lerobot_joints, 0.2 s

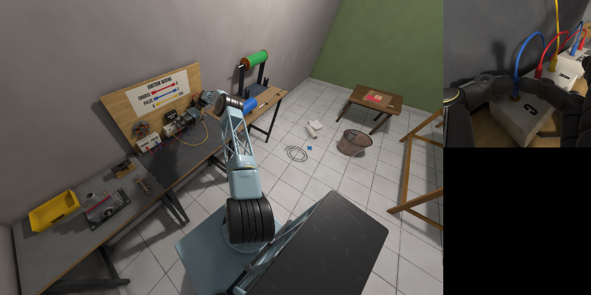R joints 35 75 27 46 17 81 -125, 886 -185 51, 0 74 -68, -12 67 73, 4, tips 0 -17 158, 30 98 175, 0 11 161, -30 94 177. Torso joints 531. Base. Camera 1 154 830, 52 -41 -75, -62 -78 0
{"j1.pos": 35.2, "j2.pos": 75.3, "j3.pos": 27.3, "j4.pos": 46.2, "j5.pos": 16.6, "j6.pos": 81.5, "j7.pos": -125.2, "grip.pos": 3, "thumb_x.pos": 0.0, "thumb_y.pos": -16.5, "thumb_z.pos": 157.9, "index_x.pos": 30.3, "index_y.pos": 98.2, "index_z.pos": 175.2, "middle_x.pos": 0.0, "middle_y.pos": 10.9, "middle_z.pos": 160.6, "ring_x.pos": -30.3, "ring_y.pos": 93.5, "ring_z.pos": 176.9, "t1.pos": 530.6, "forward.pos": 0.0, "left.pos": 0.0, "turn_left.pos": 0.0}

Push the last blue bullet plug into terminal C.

{"j1.pos": 35.0, "j2.pos": 75.6, "j3.pos": 27.3, "j4.pos": 45.6, "j5.pos": 16.6, "j6.pos": 81.7, "j7.pos": -125.0, "grip.pos": 0, "thumb_x.pos": 0.0, "thumb_y.pos": -1.5, "thumb_z.pos": 148.5, "index_x.pos": 30.3, "index_y.pos": 97.1, "index_z.pos": 175.8, "middle_x.pos": 0.0, "middle_y.pos": -13.1, "middle_z.pos": 143.6, "ring_x.pos": -30.3, "ring_y.pos": 94.3, "ring_z.pos": 176.2, "t1.pos": 530.6, "forward.pos": 0.1, "left.pos": 0.0, "turn_left.pos": 0.0}
